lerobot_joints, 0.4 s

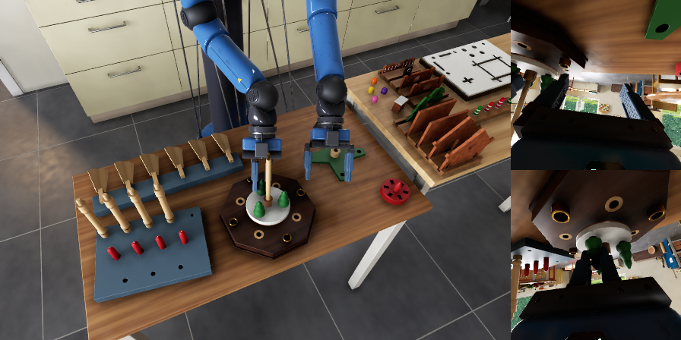R joints 14 -15 99 -32 -50 50, 424 -396 812, 45 -53 -72, 77 63 1, 21. L joints -44 27 42 16 -19 -18, 529 -252 805, 48 -60 -64, 77 63 -1, 94. Torso joints 743. Base. Camera 741 -765 1512, -41 45 -79, 74 67 -1
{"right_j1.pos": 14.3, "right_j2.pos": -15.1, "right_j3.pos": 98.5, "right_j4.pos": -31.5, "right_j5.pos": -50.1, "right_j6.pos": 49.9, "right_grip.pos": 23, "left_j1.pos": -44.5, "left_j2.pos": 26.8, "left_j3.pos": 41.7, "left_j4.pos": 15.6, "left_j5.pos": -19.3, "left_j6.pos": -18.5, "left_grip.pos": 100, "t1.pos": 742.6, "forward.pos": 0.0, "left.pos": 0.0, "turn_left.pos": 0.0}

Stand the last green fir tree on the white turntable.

{"right_j1.pos": 14.6, "right_j2.pos": -14.4, "right_j3.pos": 98.9, "right_j4.pos": -30.1, "right_j5.pos": -52.0, "right_j6.pos": 48.1, "right_grip.pos": 39, "left_j1.pos": -44.4, "left_j2.pos": 26.8, "left_j3.pos": 41.6, "left_j4.pos": 15.6, "left_j5.pos": -19.2, "left_j6.pos": -18.6, "left_grip.pos": 100, "t1.pos": 742.9, "forward.pos": -0.2, "left.pos": -0.1, "turn_left.pos": 0.0}
